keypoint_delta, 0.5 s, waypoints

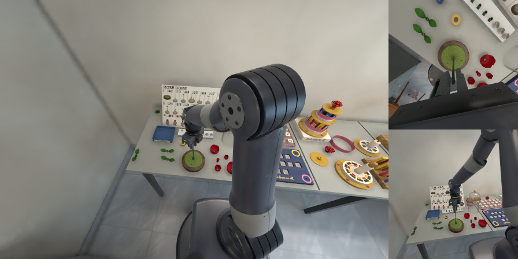R -4 597 385, -1 100 0, 64 0 77, 16. Base. Head 6 50. Camera 779, 0 77 64, 100 0 0

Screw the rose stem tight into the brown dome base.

R500500500536500493466500506 B500500500
